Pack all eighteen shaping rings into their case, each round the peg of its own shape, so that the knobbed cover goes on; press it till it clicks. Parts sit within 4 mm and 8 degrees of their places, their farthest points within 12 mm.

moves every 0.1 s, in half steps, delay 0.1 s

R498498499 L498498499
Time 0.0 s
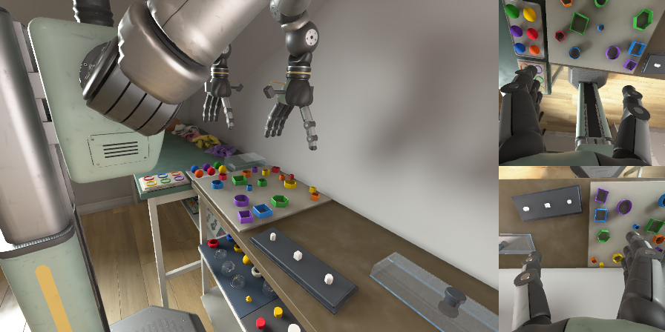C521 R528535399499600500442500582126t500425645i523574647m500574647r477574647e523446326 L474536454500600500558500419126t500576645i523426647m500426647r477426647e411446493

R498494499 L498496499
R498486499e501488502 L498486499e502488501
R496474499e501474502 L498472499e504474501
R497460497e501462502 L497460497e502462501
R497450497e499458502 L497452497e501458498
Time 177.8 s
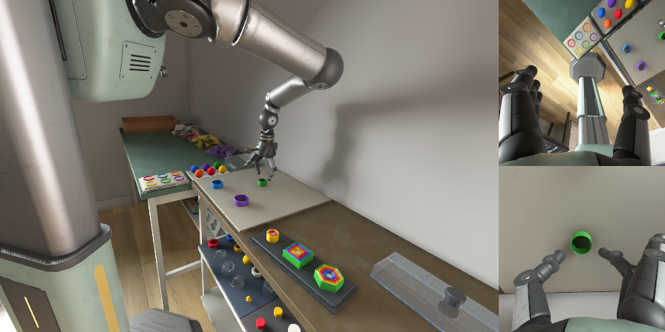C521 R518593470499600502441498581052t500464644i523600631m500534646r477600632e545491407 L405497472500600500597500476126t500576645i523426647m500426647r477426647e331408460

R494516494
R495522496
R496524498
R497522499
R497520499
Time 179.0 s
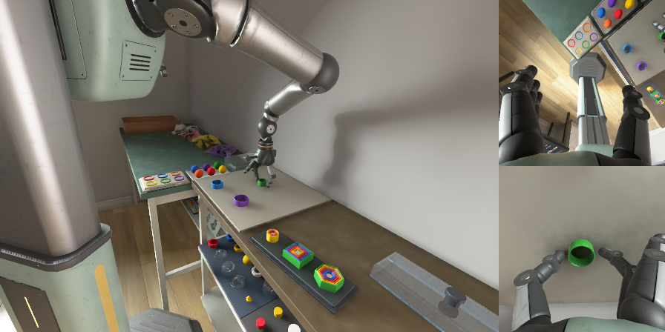C521 R517601469499600502441498581052t500464644i523600631m500534646r477600632e543494408 L405497472500600500597500476126t500576645i523426647m500426647r477426647e331407461

Rt500510500m500495500
Rt500505500m500495500r500503497
Rt500505500m500495500
Rt500502499i500499500m500495499r500503497
Rt500506499i500496503m500491498r500501499
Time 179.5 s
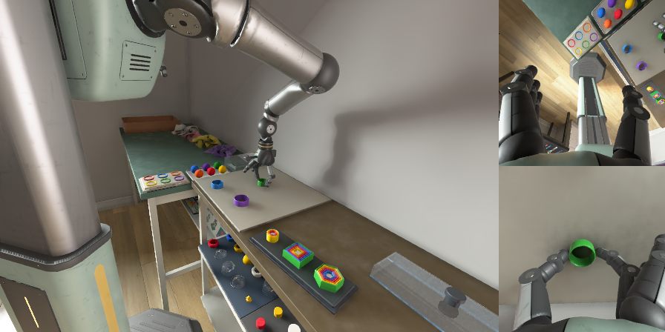C521 R517601469499600502441498581040t500471645i523602629m500528647r477599632e543494408 L405497472500600500597500476126t500576645i523426647m500426647r477426647e331407461

Rt500509498i500494505m500487496r500497502
R499488498i500494505r500495504
R499470498t500509498i500494505m500487497r500495504
R500456486i500493505r500497502
R502452463i500493504r500498502
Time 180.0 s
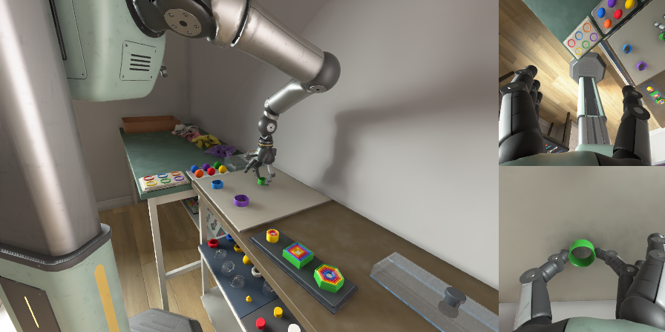C521 R518598469499600502441498581036t500472645i523596635m500526646r477592638e544493408 L405497472500600500597500476126t500576645i523426647m500426647r477426647e331407461

R507458434498498501500i500493504r500498501
R509470408i500493504r500498501
R508482392i500494503
R508490387i500494503
R508496387500498500500i500495503
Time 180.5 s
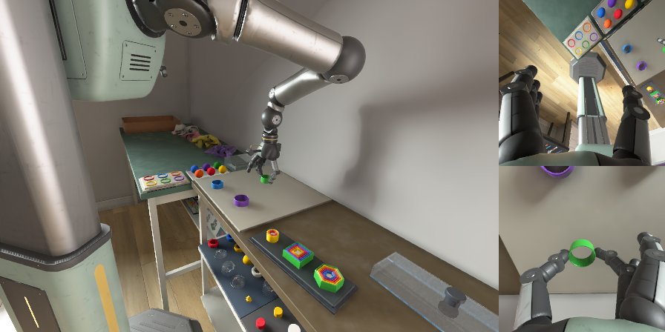C521 R519589450498600502440498580036t500472645i523585641m500526646r477585642e552486391 L405497472500600500597500476126t500576645i523426647m500426647r477426647e331407461

R506498389
R502498386i500497502
R501500387i500496502
R498500387500498500500
R498498387
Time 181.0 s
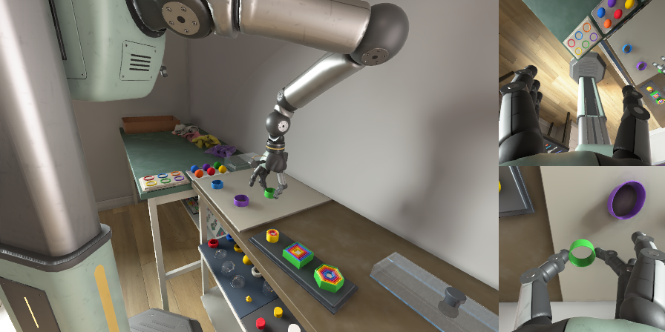C521 R521589420498600502440498580036t500472645i523580644m500526646r477584643e556477366 L405497472500600500597500476126t500576645i523426647m500426647r477426647e331408461

R495498386
R493500387500498500500e485448426
R493500397e484454434
R494498411
R495502434500498500500
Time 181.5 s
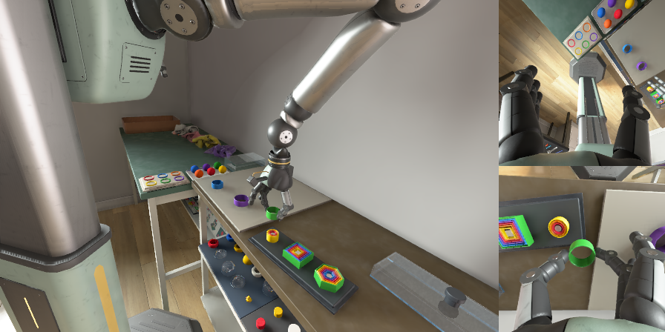C521 R520589390498600502438497579036t500472645i523578645m500526646r477584643e553463345 L405497472500600500597500476126t500576645i523426647m500426647r477426647e331408460

R494508458
R497508481
R499504491
R497502495
hold
